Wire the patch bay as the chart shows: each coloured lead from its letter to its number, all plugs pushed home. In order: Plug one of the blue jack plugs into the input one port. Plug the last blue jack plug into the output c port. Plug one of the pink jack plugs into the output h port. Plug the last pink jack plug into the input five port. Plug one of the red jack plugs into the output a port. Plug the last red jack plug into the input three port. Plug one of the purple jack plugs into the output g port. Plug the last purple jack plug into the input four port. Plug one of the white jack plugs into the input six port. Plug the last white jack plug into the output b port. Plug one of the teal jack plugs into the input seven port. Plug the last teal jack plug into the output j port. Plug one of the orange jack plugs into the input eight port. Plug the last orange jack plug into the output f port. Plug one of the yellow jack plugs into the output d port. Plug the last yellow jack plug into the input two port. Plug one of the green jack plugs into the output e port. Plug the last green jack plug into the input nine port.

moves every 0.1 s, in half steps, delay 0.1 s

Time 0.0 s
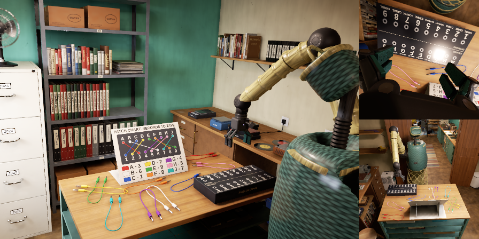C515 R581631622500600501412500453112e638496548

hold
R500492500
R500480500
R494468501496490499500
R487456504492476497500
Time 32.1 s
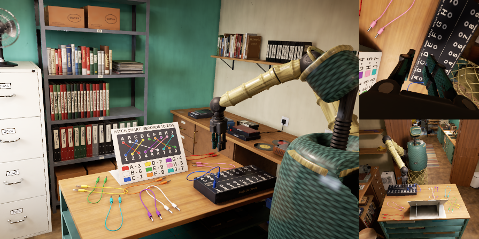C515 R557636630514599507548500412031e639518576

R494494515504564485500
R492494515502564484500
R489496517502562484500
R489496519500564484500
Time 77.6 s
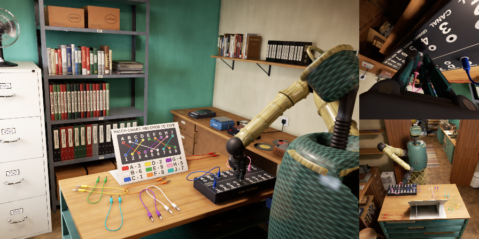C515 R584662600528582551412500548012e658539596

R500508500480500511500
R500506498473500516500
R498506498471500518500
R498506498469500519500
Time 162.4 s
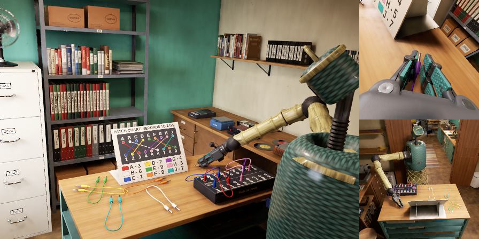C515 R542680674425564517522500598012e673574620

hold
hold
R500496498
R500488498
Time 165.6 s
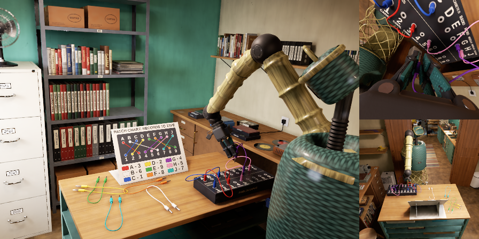C515 R572639603554579471548500588012e578508545

R503532492
R499520496
hold
hold
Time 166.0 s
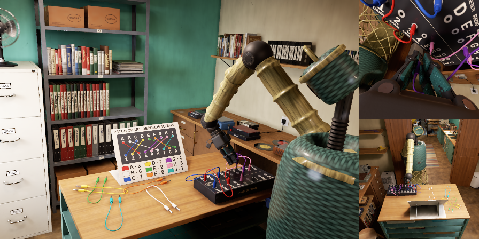C515 R573646602556577469548500587012e575511546

hold
hold
hold
R500508500
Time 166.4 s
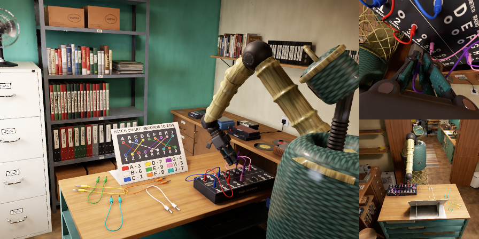C515 R573646602556577469548500587012e575511546

R502520500
R502538500e491520521
R502550502e487526528
R502552502e484528526
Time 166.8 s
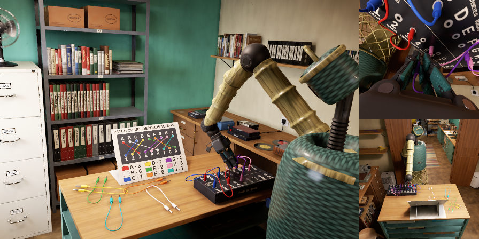C515 R573653602556577469549500587012e572515551

R500544500e485526520
R500530498
R500518498
R500508500
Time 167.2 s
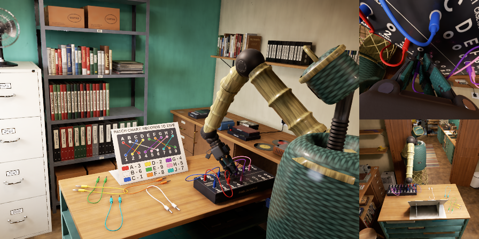C515 R573661602556577469549500587012e570520554

hold
hold
R500500498
hold
hold
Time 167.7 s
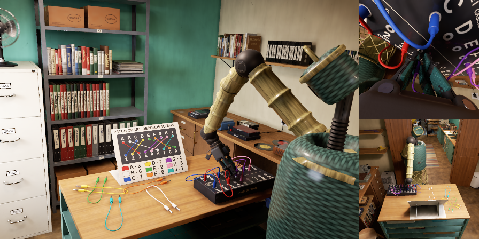C515 R573661602556577469549500587012e570520554

hold
R500500500
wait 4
R498502500
R498504500498500500500
R498504500
R500504498
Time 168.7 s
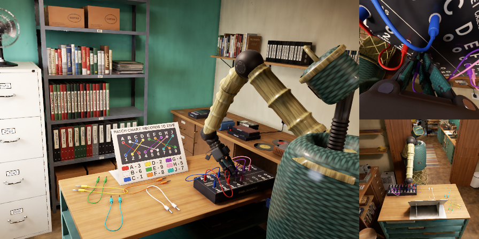C515 R573662603556577468548501587012e569521555

R500506498
R500506498
R500506500
R500506500
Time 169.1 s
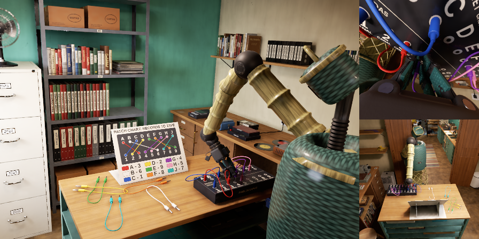C515 R573663602556576468549501587012e569522555

R500506500
R500506500
hold
hold
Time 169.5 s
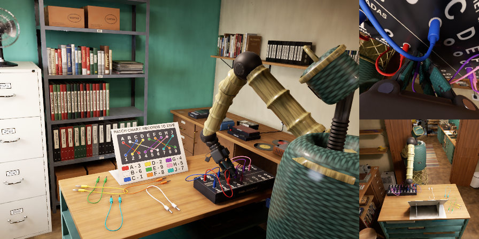C515 R573665602556576468549501587012e568522556

hold
R500500500503500505500
R500502500508500511500e496486473
R500502502513500520500e501476466
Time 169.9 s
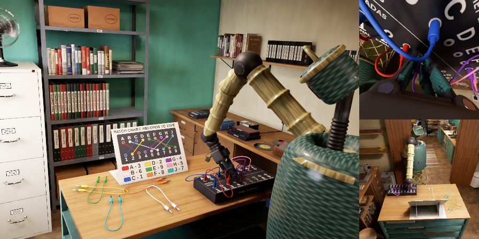C515 R573665602553579470549501587012e568521554

R498500502516500525500
R500502502518500529500
R502504500518500529500
R502504500518500529500
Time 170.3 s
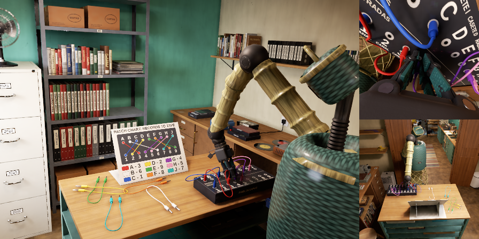C515 R573665602536591479549501587012e576513550

R502504502518500529500
R502504502518500529500e565462510
R502508502514500525500
R502514502510498516500
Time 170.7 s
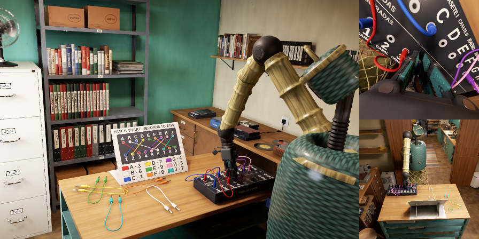C515 R573665602517598490549500587012e588505551

R500518502
R500524502
R502526502502500502500
R502520502
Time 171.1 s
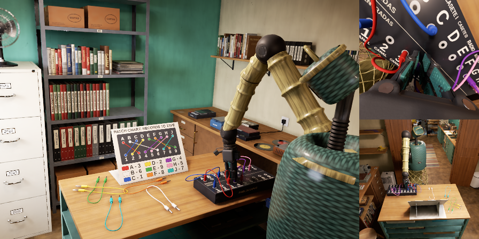C515 R573667602515599492548500588012e588505552

R501518504
R502518502
hold
hold
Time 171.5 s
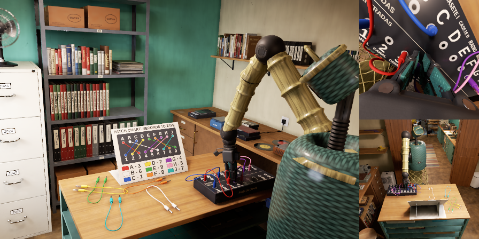C515 R573668602515599491549500587012e588506553

R500502502500500500500
hold
hold
hold
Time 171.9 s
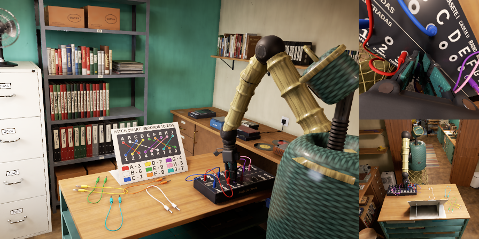C515 R573668602515598491549501587012e588506552

R500500500500500500500
hold
hold
hold
R500500500500500500511
